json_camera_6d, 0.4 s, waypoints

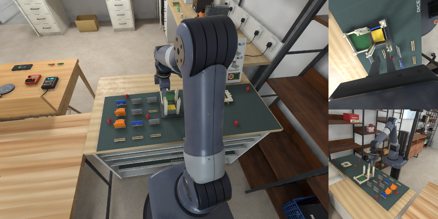R -2 -89 760, 0 60 80, 11 80 -59, 18. Base. Camera 747, 0 -60 -80
{"arm": {"position": [-0.002, -0.089, 0.760], "rotation": [0.994, -0.090, 0.068, 0.113, 0.798, -0.592], "gripper": 0.018}, "base": [0.000, 0.000, 0.000]}

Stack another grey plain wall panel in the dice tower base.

{"arm": {"position": [-0.051, -0.005, 0.765], "rotation": [0.993, -0.094, 0.073, 0.119, 0.792, -0.598], "gripper": 0.018}, "base": [0.000, 0.000, 0.000]}
